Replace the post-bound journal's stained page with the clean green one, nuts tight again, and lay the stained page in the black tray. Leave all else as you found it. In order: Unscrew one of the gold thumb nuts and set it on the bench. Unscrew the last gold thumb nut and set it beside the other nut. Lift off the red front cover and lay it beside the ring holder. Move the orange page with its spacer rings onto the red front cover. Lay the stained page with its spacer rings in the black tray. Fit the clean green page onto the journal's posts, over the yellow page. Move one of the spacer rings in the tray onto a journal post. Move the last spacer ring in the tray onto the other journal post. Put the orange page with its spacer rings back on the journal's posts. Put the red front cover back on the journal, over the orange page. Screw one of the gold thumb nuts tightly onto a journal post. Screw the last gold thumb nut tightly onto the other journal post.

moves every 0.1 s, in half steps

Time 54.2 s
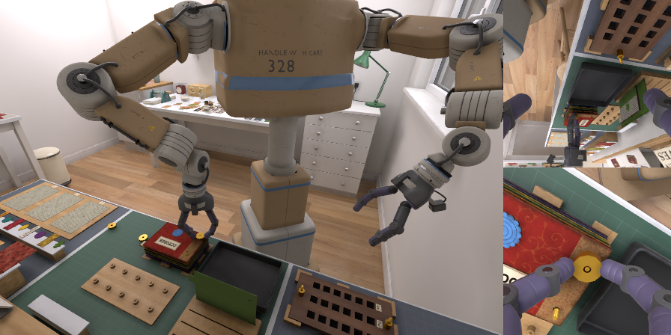C528 R465622376500600499598500519019t500482645i500518646e419522375 L568589353443582505491500400095t500556646i500445647e625498397

R503496503499390501500
R502496504500390500500
R500496503500392500500
R500496503500392500500
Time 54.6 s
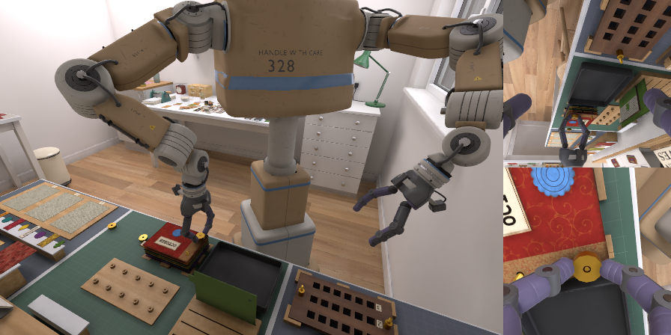C528 R465622376501600499552500585019t500482645i500517646e419521374 L568589353443582505491500400095t500556646i500445647e624498397

R501496501499388501500e511490485
R501496501499390501500
R500496503500390500500
R500496503500390500500
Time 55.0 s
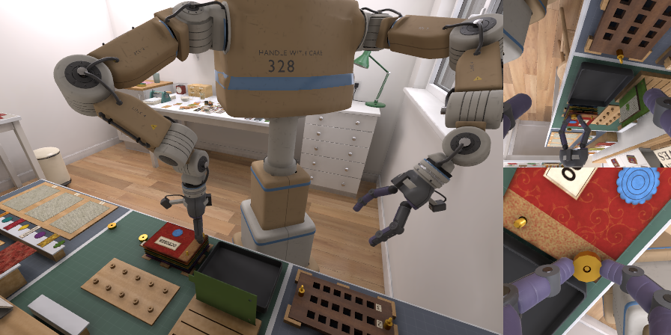C528 R465622376501600500471500596019t500482645i500517646e420519372 L568589353443582505491500400095t500556646i500445647e625498397

R501496501499392501500
R503496503499390501500e514490485
R502496504500386500500
R500496503500390500500
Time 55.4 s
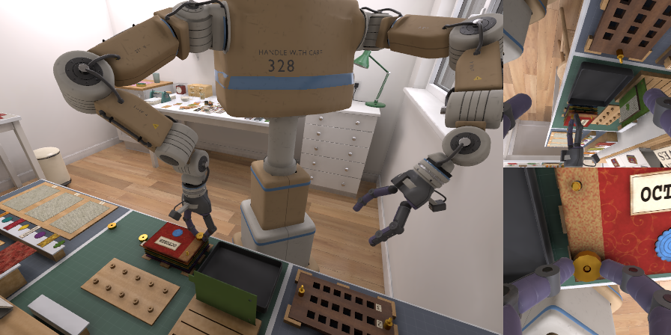C528 R465622376500600500415500552019t500482645i500517646e422517370 L568589353443582505491500400095t500556646i500445647e624498397

R501496501500392500500
R501496501500390500500
R501496501499388501500e515488484
R500496503499390501500
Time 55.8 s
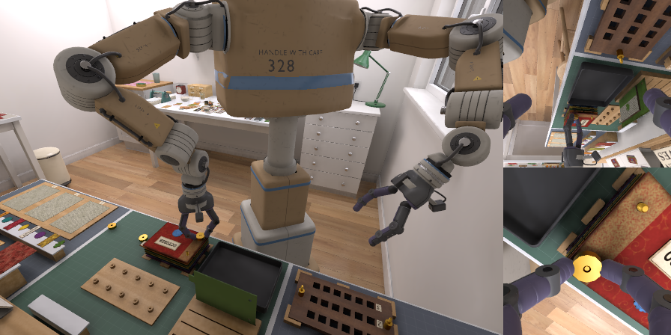C528 R465622376500600500407500463019t500482645i500517646e424515368 L568589353443582505491500400095t500556646i500445647e624498397

R500496503500404500500
R503496503500418500500
R501496501500452500500
hold
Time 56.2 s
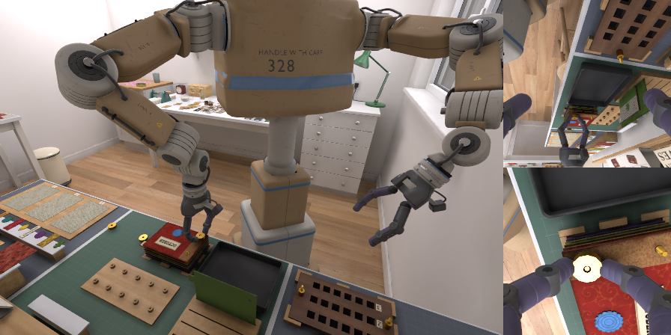C528 R465622376500600500440500420019t500482645i500518646e425514366 L568589353443582505491500400095t500556646i500445647e624498397

R500496503500498500500
hold
hold
R500496503500504500500t500508497i500488496
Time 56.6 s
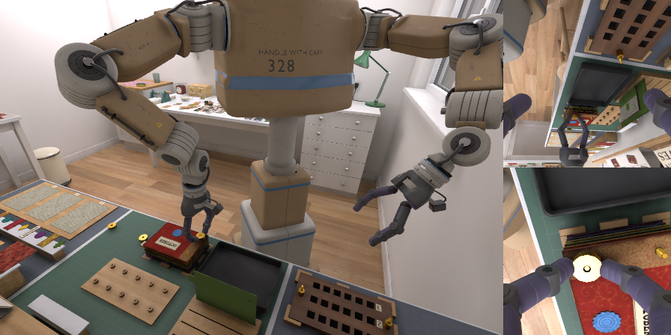C528 R465622376500600500442500418019t500482645i500517646e425514366 L568589353443582505491500400095t500556646i500445647e624498397

R500496503500512500500t500503499i500496499
R501496501500528500500t500499500i500501500
R501496501500550500500t500497500i500503500
R502498504500578500500t500496500i500504500
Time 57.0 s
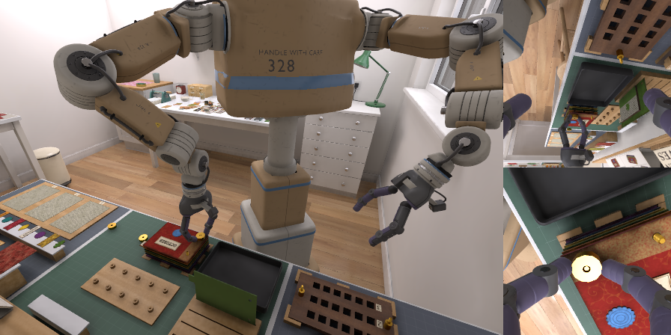C528 R465622376500600500421500438024t500479646i500520646e425515367 L568589353443582505491500400095t500556646i500445647e624498397

R502498504500600500500
R500498503500608500500e497504503
R500498503500612500500i500502500
R501496501500612500500t500499500
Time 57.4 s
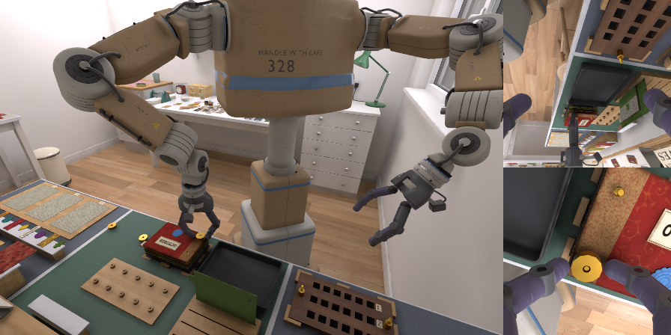C528 R465622376501600500401501516029t500477646i500523647e423516369 L568589353443582505491500400095t500556646i500445647e624498397

R501496501500610500500
R503496503500610500500
R500498503500614500500
R500498503500612500500
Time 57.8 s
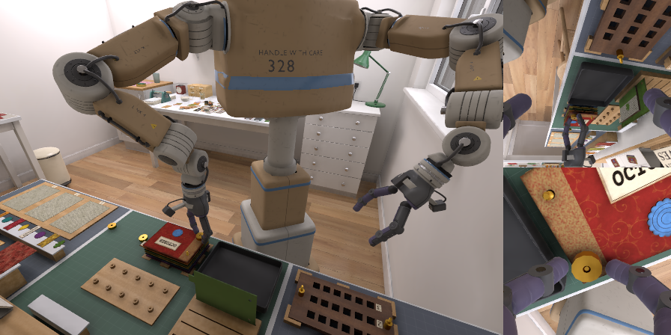C528 R465622376501600500437501577031t500476646i500523647e421518372 L568589353443582505491500400095t500556646i500445647e624498397

R500498503500612500500
R503496503500612500500e500506503
R501496501500612500500
R501498501500612500500
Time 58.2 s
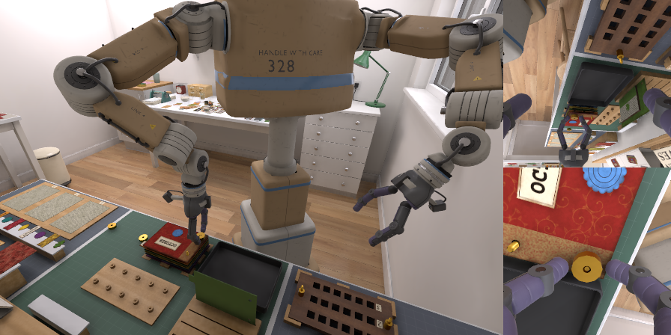C528 R465622376501600499527500596031t500476646i500523647e420520373 L568589353443582505491500400095t500556646i500445647e624498397

R500498503500612500500
R502496504500610500500
R503496503500612500500e503504500
R501498501500612500500
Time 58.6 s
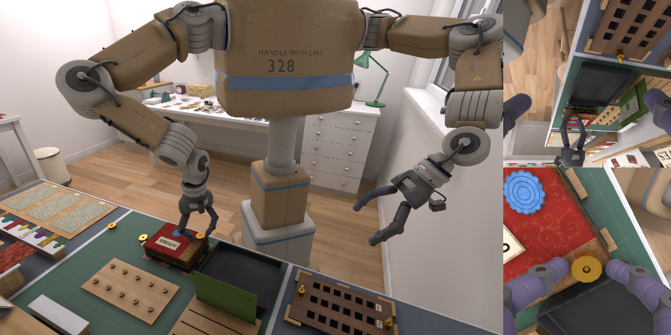C528 R465622376500600499589500545031t500476646i500523647e419522375 L568589353443582505491500400095t500556646i500445647e624498397

R501498501500612500500
R500498503500612500500
R500496503500614500500
R500496503500612500500
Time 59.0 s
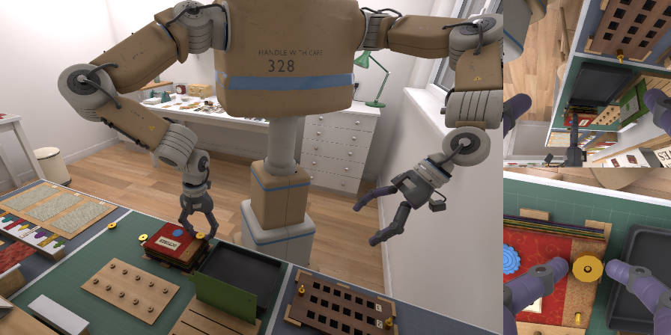C528 R465622376500600499596500473031t500476646i500523647e419524377 L568589353443582505491500400095t500556646i500445647e624498397

R501498501500610500500e501504501
R501498501500612500500
R503496503500608500500
R502496504500598500500
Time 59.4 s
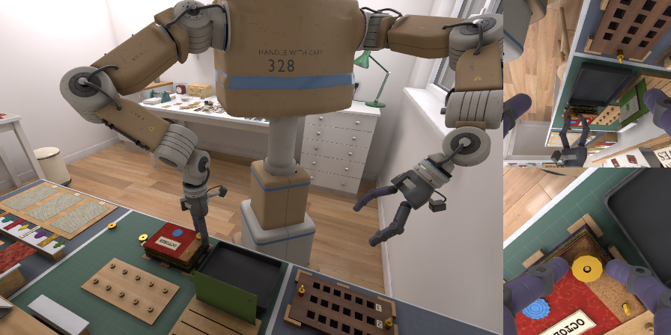C528 R466622376499600500537500407031t500476646i500523647e418525378 L568589353443582505491500400095t500556646i500445647e624498397

R500498503499580499500
R500498503499546499500
R501496501500516500500
R501496501
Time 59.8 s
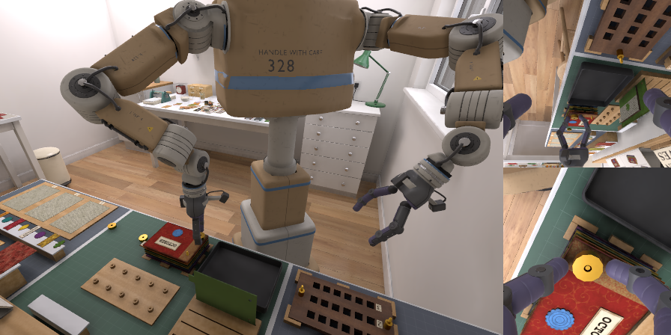C528 R465622376500600500508500400031t500476646i500523647e418526379 L568589353443582505491500400095t500556646i500445647e624498397

hold
Rt500504500i500495500
R500498503499498501500
R500498503499496501500t500504500i500495500
R503496503500492500500t500504500i500495500
